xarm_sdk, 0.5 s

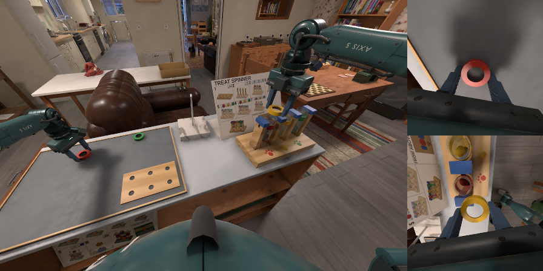R 526 -256 1096, 0 0 -100, -85 -53 0, 52. L 519 559 861, 2 -2 -100, -98 19 -2, 53. Base. Camera 112 -1 1346, 74 0 -67, 0 -100 0
right.set_servo_cartesian([525.8, -256.4, 1096.4, -180.0, 0.1, -58.0])
right.set_gripper_position(404)
left.set_servo_cartesian([519.4, 559.1, 860.9, -178.6, -0.7, -101.1])
left.set_gripper_position(407)
base.move(0.0, 0.0, 0.0)

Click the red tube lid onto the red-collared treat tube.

right.set_servo_cartesian([526.4, -255.9, 1096.2, -180.0, 0.1, -58.0])
right.set_gripper_position(327)
left.set_servo_cartesian([520.5, 473.9, 915.0, -178.5, -1.1, -95.3])
left.set_gripper_position(334)
base.move(0.1, -0.1, 0.0)
